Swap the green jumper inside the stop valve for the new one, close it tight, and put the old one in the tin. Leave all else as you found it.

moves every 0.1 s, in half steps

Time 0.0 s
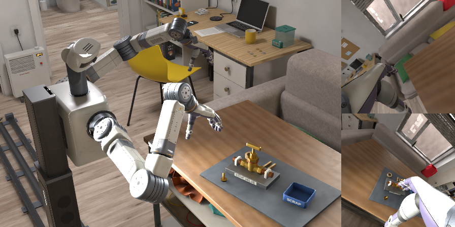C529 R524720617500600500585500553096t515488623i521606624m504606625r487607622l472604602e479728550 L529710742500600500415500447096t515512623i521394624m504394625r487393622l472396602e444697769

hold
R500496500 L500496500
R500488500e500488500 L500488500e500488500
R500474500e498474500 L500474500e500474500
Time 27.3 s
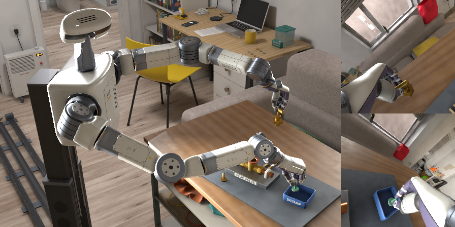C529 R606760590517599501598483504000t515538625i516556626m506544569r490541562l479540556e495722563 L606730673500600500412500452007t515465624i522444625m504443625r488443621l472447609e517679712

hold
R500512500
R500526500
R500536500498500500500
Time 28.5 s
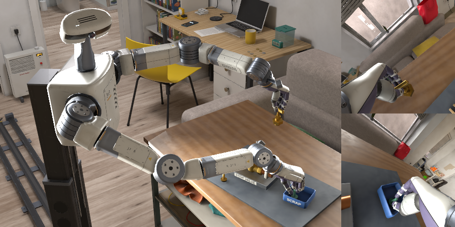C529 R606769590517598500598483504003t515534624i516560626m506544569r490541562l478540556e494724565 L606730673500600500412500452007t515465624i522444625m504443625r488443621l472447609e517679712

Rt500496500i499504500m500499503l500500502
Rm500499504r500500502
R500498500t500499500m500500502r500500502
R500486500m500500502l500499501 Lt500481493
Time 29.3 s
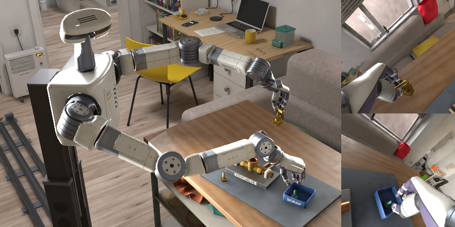C529 R605758591514599500599486504008t515530624i515563626m506543574r490540566l479539559e496720563 L606730673500600500412500452007t515465624i522443625m504443625r488443621l472447609e517679712

R429472536501500508500
R407492544501500508500
R402498548499500506500
R402502550499500506500
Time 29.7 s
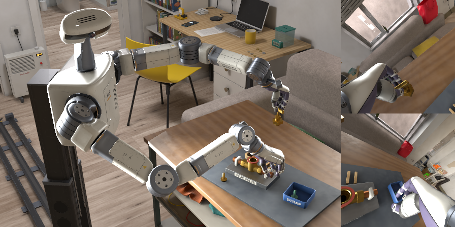C529 R585756601509600500600491503008t515530624i515563626m506543574r490540566l479539559e489728556 L605730673500600500412500452007t515465624i522443625m504443625r488443621l472447609e517679712

R401500552501500508500
R402500550501500508500e474530487
R402502550501500508500e475528492
R402502548e478528498
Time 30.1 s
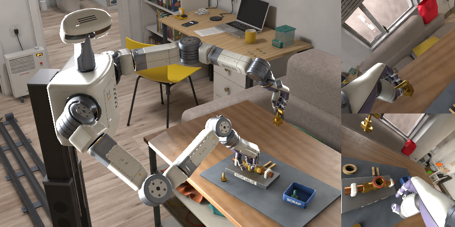C529 R564756611505600500600495503008t515530624i515563626m506543574r490540566l479539559e483735554 L606730673500600500412500452007t515465624i522443625m504443625r488443621l472447609e517679712

R402502548501500506500e479528504
R408508547499500508500e480526509
R422516541 Lt501481493
R453528526499500504500
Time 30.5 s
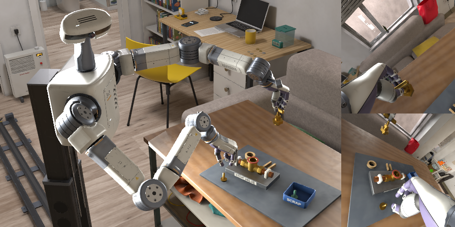C529 R546759620501600499600499503008t515530624i515563626m506543574r490540566l479539559e478741555 L605730673500600500412500452007t515465624i522443625m504443625r488443621l472447609e517679712

R480538509
R498532502
R500520500
R500508500
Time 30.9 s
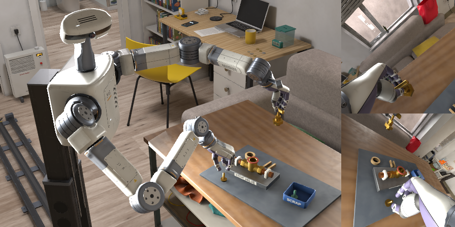C529 R545764620501600499600500503008t515530624i515563626m506543574r490540566l479539559e476744555 L606730673500600500412500452007t515465624i522443625m504443625r488443621l472447609e517679712

R500502500
hold
hold
hold
R500512500t500501500
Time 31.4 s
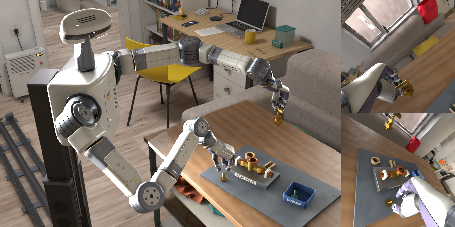C529 R545764620501600499600500503008t515530624i515563626m506543574r490540566l479539559e476744555 L606730673500600500412500452007t515465624i522443625m504443625r488443621l472447609e517679712

R500524500502500500500
R500530500
R500528500
R500516500
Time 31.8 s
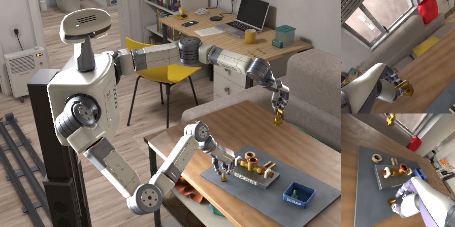C529 R545770621500600500600500503007t515531624i515563626m506543574r490540566l479539559e473746555 L606730673500600500412500452007t515465624i522443625m504443625r488443621l472447609e517679712

R500506500
hold
Rt500505500i501493500
hold
Ri501493499
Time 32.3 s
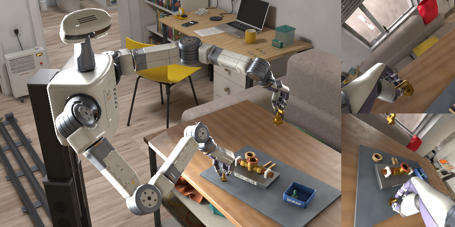C529 R545771621500600500600500503002t515534624i516558626m506543574r490540566l479539559e473746555 L606730673500600500412500452007t515465624i522443625m504443625r488443621l472447609e517679712

Rt500504500i501493499
Rt500504500 Lt501481493i498512495r500501499
Rt500503499r500500499
R500498500t501504498i501496498m500500498r500500498l500500498
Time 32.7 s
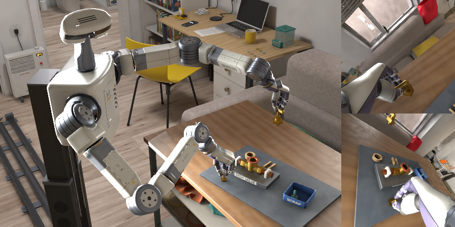C529 R545771621500600500600500503000t515535625i516555626m506543574r490540566l479539559e473746555 L606730673500600500412500452007t515465624i520443625m504443625r487443621l472447609e517679712

R500488500m500500497r500500497
R500474500m500500497r500500497l500500497
R508458501502500500500i500497499m500500497
R520446503504500501500
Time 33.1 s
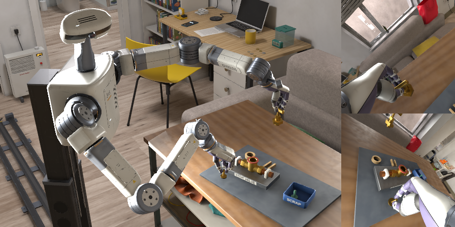C529 R546766621500600501600500503000t515536624i517555625m506543570r490540563l479539557e475745555 L606730673500600500412500452007t515465624i520443625m504443625r487443621l472447609e517679712

R539442507510500502500m500501498r500501498l500501498
R555442510514500500500e538466515
R567450512516500501500
R571460511516500501500 Li500513495r500500501
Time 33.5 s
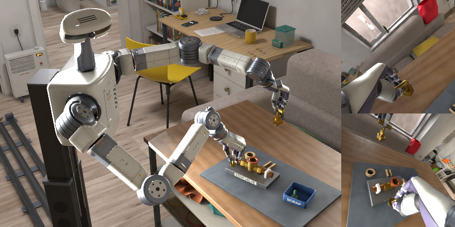C529 R557754623499600510600500503000t515536624i516556626m506544568r490541561l478540555e483738559 L606730673500600500412500452007t515465624i520443625m504443625r487443621l472447609e517679712

R573472511518500499500
R573480511518500499500
R559492508514500499500 Lr500502499
R541500507510500500500
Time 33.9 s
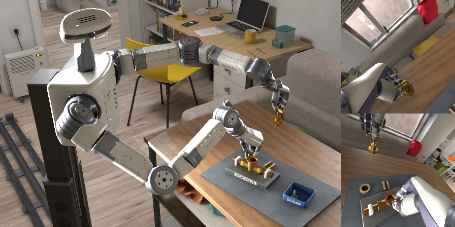C529 R572749626499598522600500504000t515536624i516556626m506544568r490541561l478540555e488733564 L606730673500600500412500452007t515465624i521443625m504443625r487443622l472447609e517679712

R520508503
R508508501502500498500
R500506500
hold
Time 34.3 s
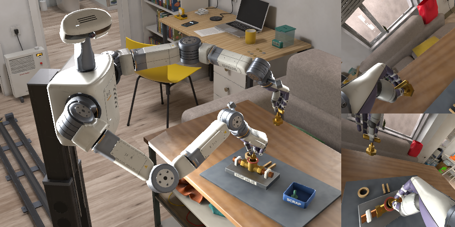C529 R575751626499597524600500504000t515536624i516556626m506544568r490541561l478540555e489733566 L606730673500600500412500452007t515465624i521443625m504443625r487443621l472447609e517679712

hold
hold
R500508500
R500514500
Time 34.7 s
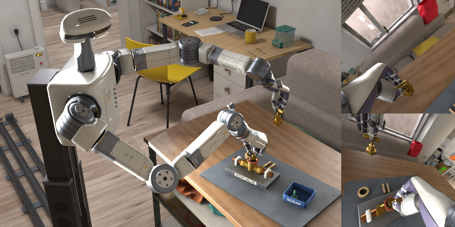C529 R575752626499597524600500504000t515536624i516556626m506544568r490541561l478540555e489733566 L606730673500600500412500452007t515465624i521443625m504443625r487443621l472447609e517679712

R500514500
R500508498
R500504498
R501502496
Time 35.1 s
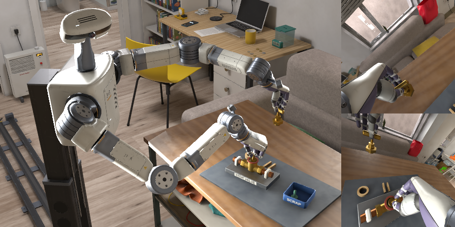C529 R575754626499597524600500504000t515536624i516556626m506544568r490541561l478540555e488734566 L606730673500600500412500452007t515465624i521443625m504443625r487443621l472447609e517679712

R498504498
R498506498
R499508504494500499500t500503499i501496498
R501508508486500500500
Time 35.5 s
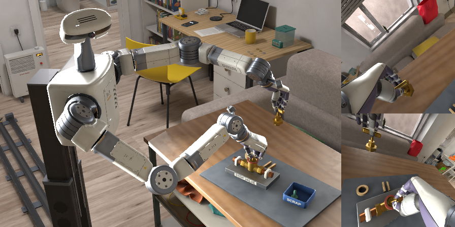C529 R575755626499598521600500504000t515535624i516555625m506544568r490541561l478540555e488734566 L606730673500600500412500452007t515465624i521443625m504443625r487443621l472447609e517679712

R500508512478500500500
R500508512474500499500
R498508512474500497500
R499506508478500498500
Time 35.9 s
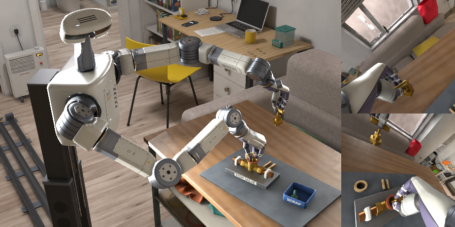C529 R575757628500600503600500504000t515535624i517555625m506544568r490541561l478540555e491732570 L606730673500600500412500452007t515465624i521443625m504443625r487443621l472447609e517679712

R499504504488500500500
hold
R500500500
hold
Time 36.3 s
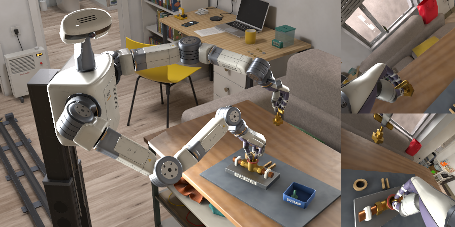C529 R575757628500600500600500504000t515535624i517555625m506544568r490541561l478540555e491731572 L606730673500600500412500452007t515465624i521443625m504443625r487443621l472447609e517679712

Rt500503500i500497500
Rt500501500i500499500
Rt500499500i500501500
Rt500497499i500503499
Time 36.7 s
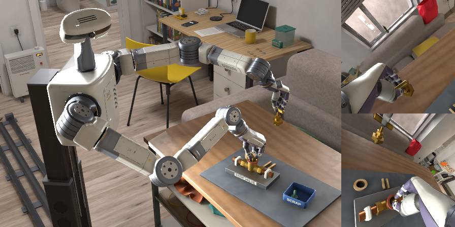C529 R575757628500600500600500504001t515534624i516556625m506544568r490541561l478540555e491731572 L606730673500600500412500452007t515465624i521443625m504443625r487443621l472447609e517679712

Rt500497500
Rt500498500
Rt500498500i499504500m500500502r500500502l500500502
R500488500i499505501m500499503l500499503
R498474498t500494500i499509501m500499504l501498503 L498500498
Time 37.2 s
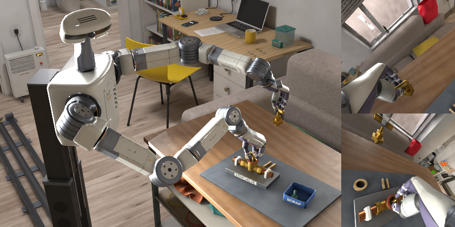C529 R575757628500600500600500504006t515531624i516560625m506544570r491541562l478540556e492730572 L606730673500600500412500452007t515465624i521443625m504443625r487443621l472447609e517679712

R489454492t500486501i499516501m500499503r500500502l501499503 L490500488
R477444480m500500502l500500502e507486473 L481500472
R454452459t500491500m500500502r500500502 L464500449t500482493
R433468441r499500502 L450500426e503492484
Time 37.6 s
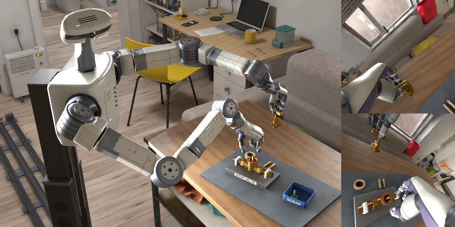C529 R570747624500600500600500504026t515518625i515576626m506543573r491541564l479539559e492729566 L602731667500600500412500452007t515465624i521443625m504443625r487443621l472447609e517679712

R423478431 L440500412e504492476
R423482430r500500501 L437502408e506492467
R423484430 L435504407
R423482431 L435502407
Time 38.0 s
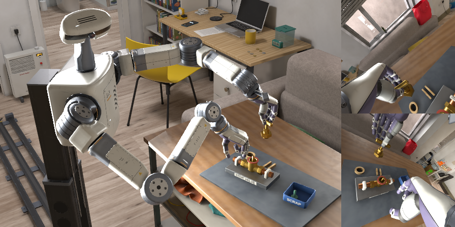C529 R553742609501600500600499504027t515517624i515576626m506543574r490540566l478539559e483733550 L588731648501600500412501452007t515465624i521444625m504443625r487443621l472447609e519678705

R423482431 L439502410
R423482431 L442504417
R428484436 L454510437e504500456
R437486444 L469518458
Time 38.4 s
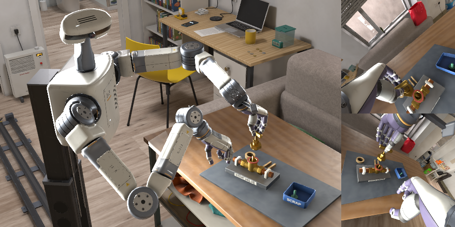C529 R537738595501600500600499504027t515517624i515576626m506543574r490540566l478539559e473735537 L576733631501600500412501452007t515465624i521444625m504443625r487443621l472447609e520679695

R456488462 L486518477
R474494477 L494514491
R488498490 L498506498
hold
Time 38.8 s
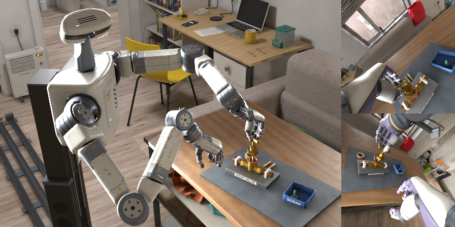C529 R530737589500600500600500504027t515517624i515576626m506543574r490540566l478539559e467735531 L574736628500600500412500452007t515465624i521444625m504443625r487443621l472447609e520680693

hold
hold
L500502502
L500506502
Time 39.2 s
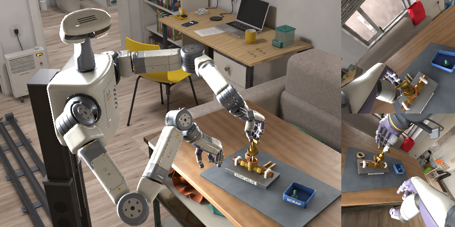C529 R530737589500600500600500504027t515517624i515576626m506543574r490540566l478539559e467735531 L574736628500600500412500452007t515465624i521444625m504443625r487443621l472447609e520680693

L500510502
L500510502
L500510502
L500510500
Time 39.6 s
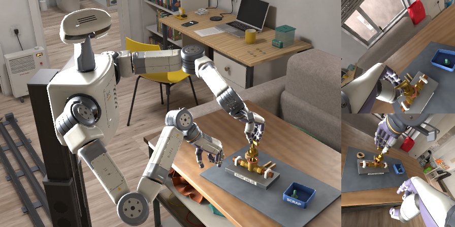C529 R530737589500600500600500504027t515517624i515576626m506543574r490540566l478539559e467735531 L574739628500600500412500452007t515465624i521444625m504443625r487443621l472447609e520681693

L500510500
L500510500
L500510500
L500512500
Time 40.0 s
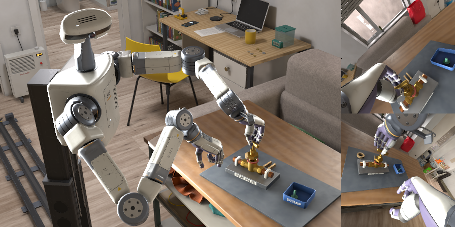C529 R530737589500600500600500504027t515517624i515576626m506543574r490540566l478539559e467735531 L574741628500600500412500452007t515465624i521444625m504443625r487443621l472447609e520683693

L500510500
L500510500
L500510500
L498508500
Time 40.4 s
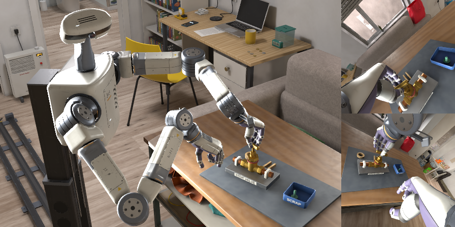C529 R530737589500600500600500504027t515517624i515576626m506543574r490540566l478539559e467735531 L574744628500600500412500452007t515465624i521443625m504443625r487443621l472447609e520684693

L498504500
hold
hold
L496502497500526500500
L496502497500554502500e498492548
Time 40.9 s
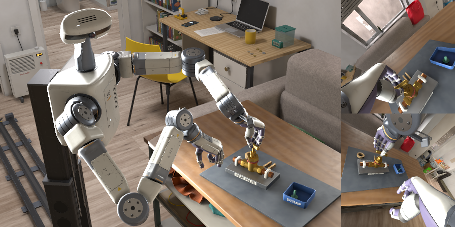C529 R530737589500600500600500504027t515517624i515576626m506543574r490540566l478539559e467735531 L574744628501600500409501457007t515465624i521443625m504443625r487443621l472447609e520684694

L496502499500570502500
L496502497500572500500
L496502497500558500500e494500548
L496502499500538500500t500487496i500510496m500505498
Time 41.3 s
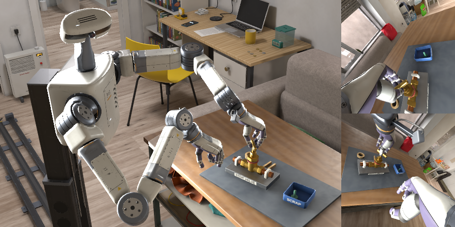C529 R530737589500600500600500504027t515517624i515576626m506543574r490540566l478539559e467735531 L574744628500600500400500503007t515465624i521443626m504443625r487443621l472447609e519683706

L496502499500520500500t500496499i500504499m500502499r500501500
Lt500501500i500499500m500499500r500499500l500499500
Lt500503500i499497500m500497500r500496500l500496500
Lt500504500i500497500m500496500r500495500l500495500
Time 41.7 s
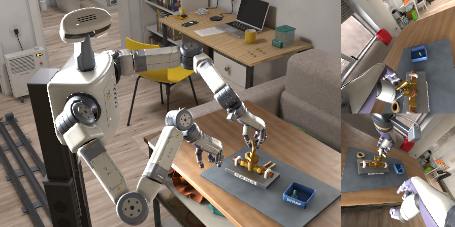C529 R530737589500600500600500504027t515517624i515576626m506543574r490540566l478539559e467735531 L574744628501600500401501512011t515466624i521440626m504441625r487442621l472446609e518683708

hold
Lt500501500
hold
Lt500504500i500494499m500495500r500494500l500492500
L503500507t500517500i500482499m500483500r500487500l501483501
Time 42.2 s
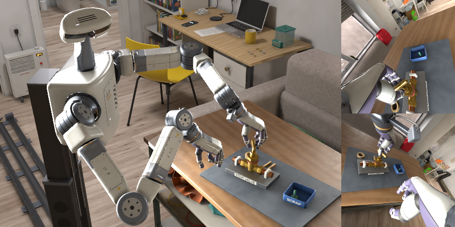C529 R530737589500600500600500504027t515517624i515576626m506543574r490540566l478539559e467735531 L574744628500600500401500512017t515469624i521437626m504437625r487437621l472440609e518683708

L504500513t500520500i500479500r500481500l501480501
L507500517t500516500m500485500l500485500
L511500520m500492500r500490500l500490499
L513500517m500495500l500492499
